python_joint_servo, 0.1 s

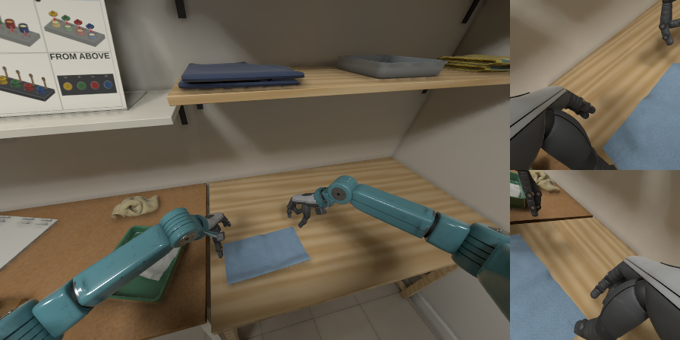R joints 46 55 -54 96 70 -50 13, 496 -248 94, -18 21 -96, 92 39 -9, 24, tips 15 20 125, 15 75 126, 6 43 77. L joints 48 25 -63 101 32 -68 55, 477 20 94, -14 -23 -96, -96 26 8, 96, tips 15 12 123, 21 -104 125, 4 -106 125. Torso joints 326. Base. Head -12 38. Camera 146 -18 635, 77 -16 -62, -21 -98 0
right.servo_j([0.799, 0.954, -0.949, 1.673, 1.224, -0.878, 0.233])
right.gripper.move(0.024)
right.move_thumb(0.015, 0.020, 0.125)
right.move_index(0.015, 0.075, 0.126)
right.move_middle(0.006, 0.043, 0.077)
left.servo_j([0.843, 0.428, -1.103, 1.763, 0.557, -1.179, 0.965])
left.gripper.move(0.096)
left.move_thumb(0.015, 0.012, 0.123)
left.move_index(0.021, -0.104, 0.125)
left.move_middle(0.004, -0.106, 0.125)
torso.move(0.326)
base.move(0.000, 0.000, 0.000)
head.move(-0.209, 0.664)

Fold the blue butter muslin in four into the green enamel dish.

right.gripper.move(0.072)
right.move_thumb(0.015, -0.008, 0.124)
right.move_index(0.019, 0.102, 0.125)
right.move_middle(0.003, 0.081, 0.124)
left.move_thumb(0.015, 0.013, 0.123)
left.move_index(0.021, -0.106, 0.125)
head.move(-0.212, 0.664)
